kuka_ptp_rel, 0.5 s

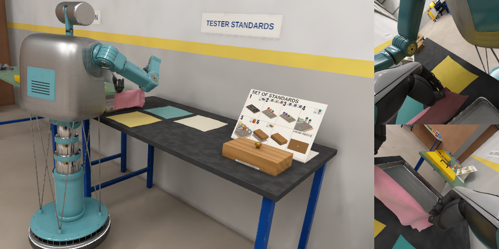R joints 59 24 -33 78 70 -86 -40, 561 -149 150, 0 0 -100, 34 94 0, 0, tips 16 35 124, 22 48 125, 3 45 124. L joints 61 4 -59 94 77 -85 -37, 364 -93 149, -1 -2 -100, 37 93 -2, 0, tips 17 -35 123, 22 -49 124, 4 -45 125. Torso joints 349. Base. Camera -1222 -1171 548, 89 33 -30, 37 -93 8

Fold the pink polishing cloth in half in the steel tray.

R: PTP_REL {A1 0.11, A2 -0.15, A3 -0.10, A4 -0.18, A5 -0.09, A6 0.02, A7 0.01}
L: PTP_REL {A1 -0.04, A2 0.13, A3 0.08, A4 0.02, A5 0.09, A6 0.00, A7 -0.13}
L: GRIP(0.5)
SET_base({forward -0.6, left -0.8, turn_left 0.02})
